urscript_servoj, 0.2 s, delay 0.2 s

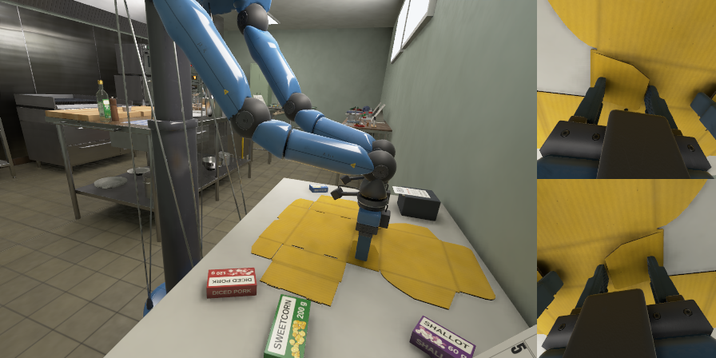R joints -11 29 52 4 -80 11, 585 -103 24, 0 7 -100, -1 -100 -7, 60. L joints -17 33 45 4 -77 16, 586 47 23, 0 -6 -100, -1 -100 6, 60. Torso joints 770. Base. Camera 578 -750 400, -37 87 -32, 91 40 5
servoj([-0.1911, 0.5010, 0.9106, 0.0647, -1.3972, 0.1885]) # right
rq_move(93) # right
servoj([-0.2959, 0.5694, 0.7917, 0.0626, -1.3433, 0.2732]) # left
rq_move(93) # left
set_torso([0.770])
set_base([0.000, 0.000, 0.0000])

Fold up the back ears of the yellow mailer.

servoj([-0.1323, 0.3766, 1.2036, 0.0679, -1.5663, 0.1411]) # right
rq_move(92) # right
servoj([-0.2426, 0.4200, 1.1347, 0.0657, -1.5367, 0.2325]) # left
rq_move(92) # left
set_base([0.000, 0.000, 0.0002])
